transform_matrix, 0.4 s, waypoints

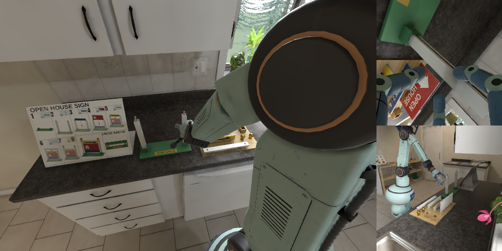R 448 -141 160, 69 -35 -63, 57 -27 77, 43, tips 0 -29 147, 26 15 147, -26 15 147. Base. Head -37 41. Camera 39 160 634, 60 -45 -66, -60 -80 0
matrix: 0.436 0.574 0.693 0.448 0.900 -0.265 -0.347 -0.141 -0.015 0.775 -0.632 0.160; gripper: 0.043; thumb: 0.000 -0.029 0.147; index: 0.026 0.015 0.147; middle: -0.026 0.015 0.147
base: 0.000 0.000 0.000
head: -0.645 0.720

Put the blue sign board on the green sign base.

matrix: 0.447 0.787 0.425 0.424 0.894 -0.380 -0.235 -0.272 -0.024 0.485 -0.874 0.148; index: 0.026 0.014 0.147; middle: -0.025 0.015 0.147
head: -0.643 0.720
